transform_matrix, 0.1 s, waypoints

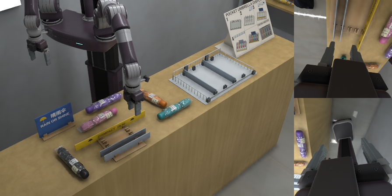R 349 -39 1209, 0 0 -100, 0 -100 0, 94. L 399 560 1143, -1 1 -100, -42 -91 -1, 44. Base. Camera 1509 1237 2277, -68 -37 -63, -48 88 -1
right matrix: 1.000 0.000 -0.003 0.349 0.000 -1.000 -0.002 -0.039 -0.003 0.002 -1.000 1.209; gripper: 0.094
left matrix: 0.910 -0.415 -0.008 0.399 -0.415 -0.910 0.012 0.560 -0.012 -0.007 -1.000 1.143; gripper: 0.044
base: 0.000 0.000 0.000

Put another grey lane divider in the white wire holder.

right matrix: 1.000 0.000 -0.001 0.348 0.000 -1.000 -0.001 -0.038 -0.001 0.001 -1.000 1.209
left matrix: 0.910 -0.414 -0.008 0.402 -0.414 -0.910 0.012 0.559 -0.013 -0.008 -1.000 1.140
